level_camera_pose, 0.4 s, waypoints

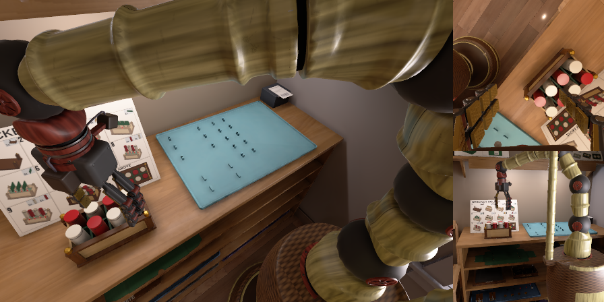R -210 406 217, -1 100 0, -98 -1 21, 100. Base. Camera 1458, 5 72 69, 100 -7 0
R447601304499600500402499521100 B500500500

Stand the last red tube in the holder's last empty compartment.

done
